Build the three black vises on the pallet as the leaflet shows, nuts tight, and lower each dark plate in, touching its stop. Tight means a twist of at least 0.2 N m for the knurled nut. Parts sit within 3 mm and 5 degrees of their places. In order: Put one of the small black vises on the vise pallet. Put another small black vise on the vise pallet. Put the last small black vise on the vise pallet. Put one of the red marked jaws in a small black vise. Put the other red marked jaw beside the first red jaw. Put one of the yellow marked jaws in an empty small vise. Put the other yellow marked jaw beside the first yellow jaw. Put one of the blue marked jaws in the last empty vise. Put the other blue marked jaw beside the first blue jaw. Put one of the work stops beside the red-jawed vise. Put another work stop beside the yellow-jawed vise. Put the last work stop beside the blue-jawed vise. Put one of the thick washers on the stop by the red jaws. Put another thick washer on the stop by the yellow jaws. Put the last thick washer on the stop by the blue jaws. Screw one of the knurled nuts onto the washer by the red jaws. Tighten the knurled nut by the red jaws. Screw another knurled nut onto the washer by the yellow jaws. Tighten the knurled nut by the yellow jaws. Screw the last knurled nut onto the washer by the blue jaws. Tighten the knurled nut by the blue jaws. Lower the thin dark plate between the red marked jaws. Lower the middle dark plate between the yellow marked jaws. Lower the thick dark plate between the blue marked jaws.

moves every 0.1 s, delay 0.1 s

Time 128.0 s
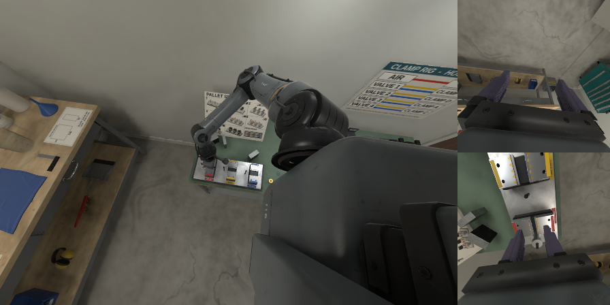C569 R482710311500600500483500401045e526609362 L435676138461591485496482402094e540648171 E420569

R564503486
R563503486499500500500
R563503486e527486508
R563503486e525486507
R563503486
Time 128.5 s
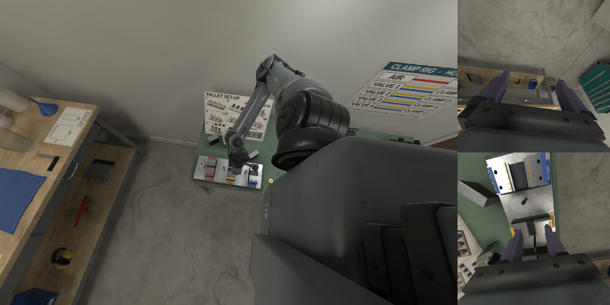C569 R517712303500600500483500401045e542602367 L435676138461591485496482402094e539648171 E420569

R563503486
R562503487
R562503487
R563503487
R562503487
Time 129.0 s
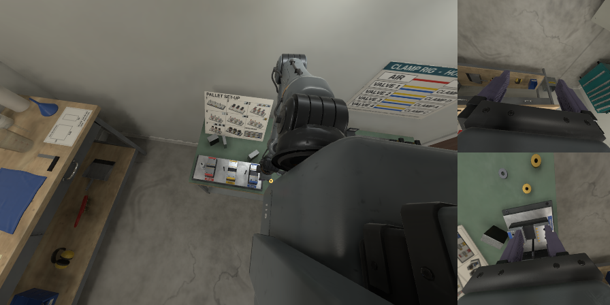C569 R552713295501600499483500401045e556602365 L435676138461591485496482402094e540648171 E420569

R562503487e521520484
R562503487e521522481
R562503487e524521478
R562503486
R561505486
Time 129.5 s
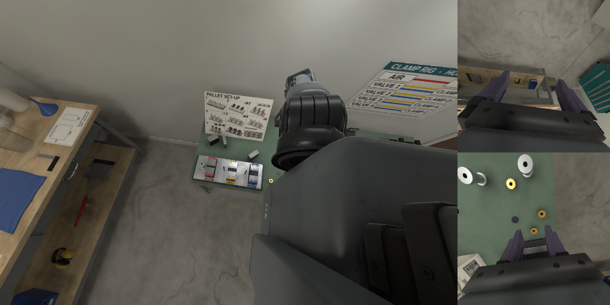C569 R584715289500600499483499401045e566610357 L435675138461591485496482402094e540648171 E420569

R558509487
R550519489
R538528492e513518474
R520529496e504516481
R506525499
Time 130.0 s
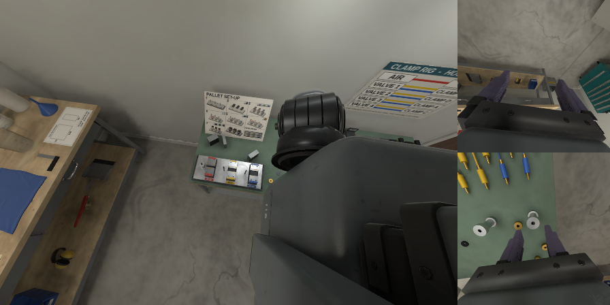C569 R611724283499600499483499401045e578619343 L435676138461591485496482402094e540648171 E420569

R500514500
R500504500
hold
hold
hold
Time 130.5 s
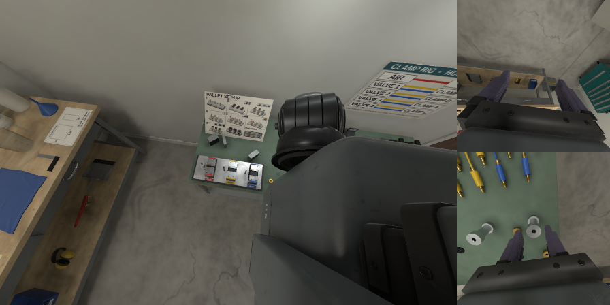C569 R611730283500600499483499401045e579622340 L435676138461591485496482402094e540648171 E420569

R500502500
R500504500
R500505500
R499505500
R499505500
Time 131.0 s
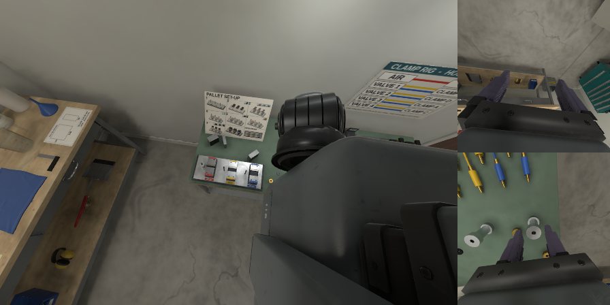C569 R611732283500600499483499401045e578623339 L435676138461591485496482402094e540648171 E420569

R500505500
R501505500
R500505500
R500505500
R500505500
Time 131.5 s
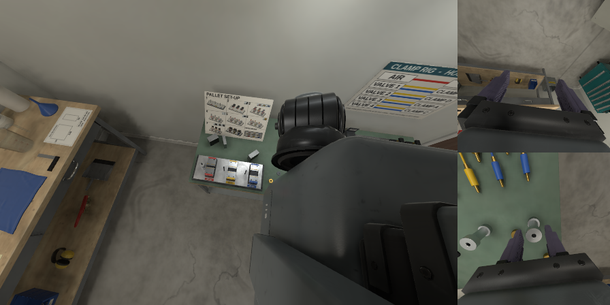C569 R611734283500600500483499401045e578624338 L435676138461591485496482402094e540648171 E420569

R500505500
R500504500
hold
R500501500
hold
hold
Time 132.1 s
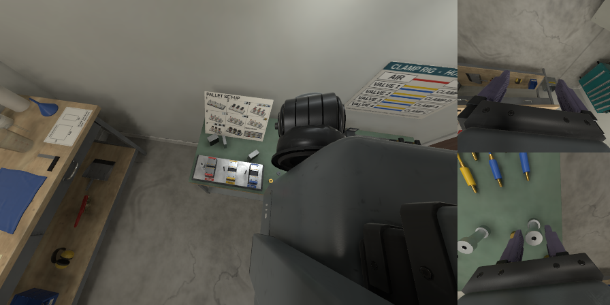C569 R611736283500600499483499401045e579625337 L435676138461591485496482402094e540648171 E420569

R500500500500500500460
R500500500500500500460
R500500500500500500460
hold
R500500500500500500468
hold
R500498500
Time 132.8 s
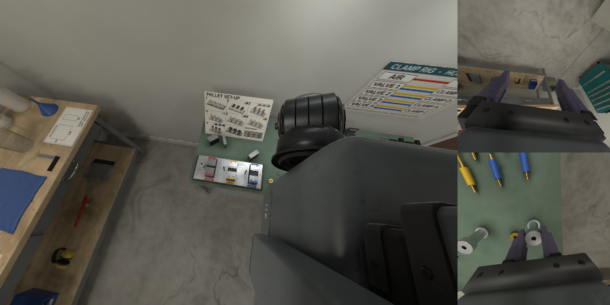C569 R611736283500600499483499401031e579625337 L435676138461591485496482402094e540648171 E420569

R500490500
R498479501
R493464502e497487517
R484454504e494483522
R469455508e489480526
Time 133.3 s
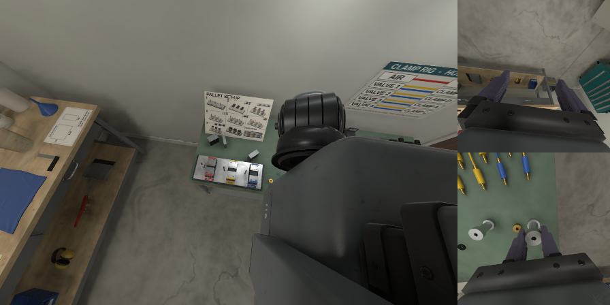C569 R608721283500600499483499401031e577619345 L435676138461591485496482402094e540648171 E420569

R456464511
R446476512
R441485513
R439489513
R440490513
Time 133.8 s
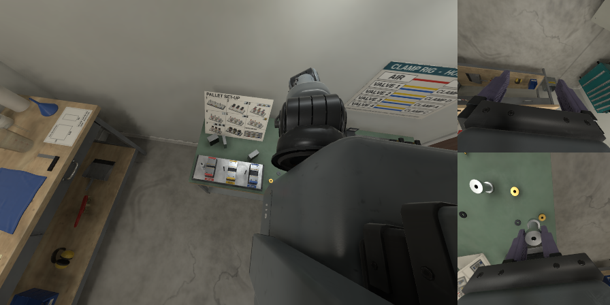C569 R578708290500600500483500401031e566607359 L435676138461591485496482402094e540648171 E420569

R440491514
R440491514
R444491512
R449491510
R452492510
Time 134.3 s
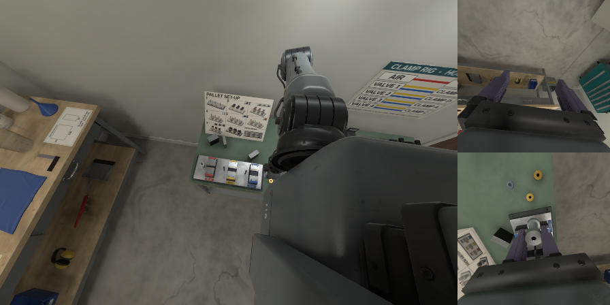C569 R547703297500600500483500401031e555594369 L435676138461591485496482402094e540648171 E420569

R453492511
R454493511e478498504
R452492511
R448492512
R445492513
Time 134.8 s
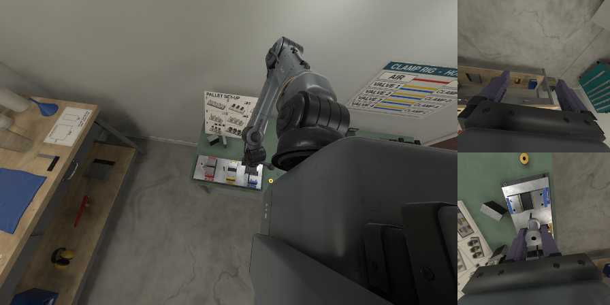C569 R519698304499600499483499401031e543593370 L435676138461591485496482402094e540648171 E420569

R443493514501499499500
R445500513
R450508511
R467515506
R485519503
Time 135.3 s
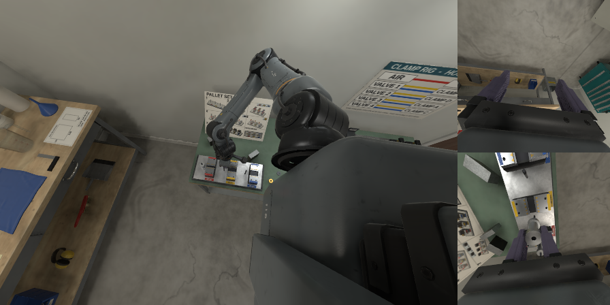C569 R492700310500600500484500401031e531601367 L435675138461591485496482402094e540648171 E420569

R496514501
hold
hold
hold
hold
hold
